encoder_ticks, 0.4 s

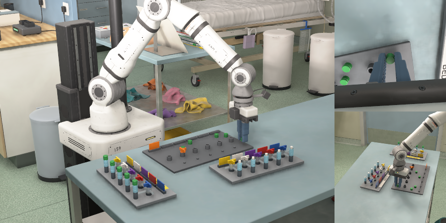R joints -26 31 101 0 47 -50, 549 233 893, 1 0 -100, 97 -24 1, 14. Torso joints 445. Base. Camera 1713 -1031 1604, -74 59 -34, 63 77 -3
1756,2404,3198,2044,2583,1474,14,445,0,0,2048

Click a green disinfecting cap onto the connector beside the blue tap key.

1780,2410,3057,2045,2718,1494,0,445,0,0,2048
